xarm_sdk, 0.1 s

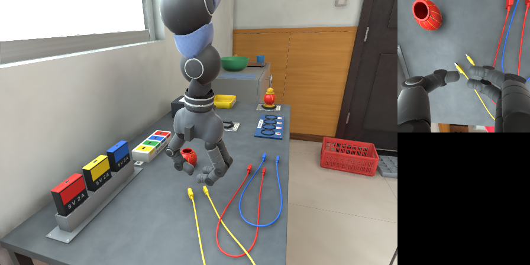R 633 -29 63, 10 -7 -99, -99 13 -11, 15, tips 0 -20 158, 15 18 160, -15 18 160. Base. Camera 456 441 397, 31 -86 -40, -95 -32 -3
arm.set_servo_cartesian([632.9, -28.8, 63.1, -173.9, -3.5, -98.0])
arm.set_gripper_position(84)
arm.move_thumb(0.0, -19.6, 158.5)
arm.move_index(15.2, 17.9, 159.7)
arm.move_middle(-15.2, 17.9, 159.7)
base.move(0.0, 0.0, 0.0)

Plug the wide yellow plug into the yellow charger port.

arm.set_servo_cartesian([633.3, -27.1, 61.1, -173.9, -3.5, -98.0])
arm.set_gripper_position(85)
arm.move_thumb(0.0, -19.4, 158.4)
arm.move_index(15.2, 18.3, 159.3)
arm.move_middle(-15.2, 18.3, 159.3)
base.move(0.1, 0.0, 0.0)
